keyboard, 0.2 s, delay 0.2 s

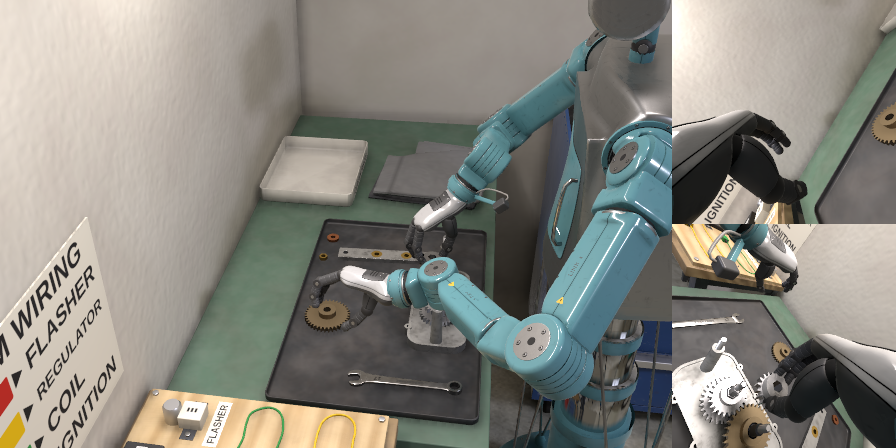R 165 940 1288, -1 100 0, -98 -1 -19, 26, tips 15 25 124, 24 66 126, 6 66 125. L -30 935 1114, -58 82 1, 74 53 -42, 52, tips 15 -13 124, 24 -80 125, 7 -80 125. Base. Camera 1089, -1 56 83, 100 3 0

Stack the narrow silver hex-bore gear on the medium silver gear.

R> d3 f4 s6 q1 x15
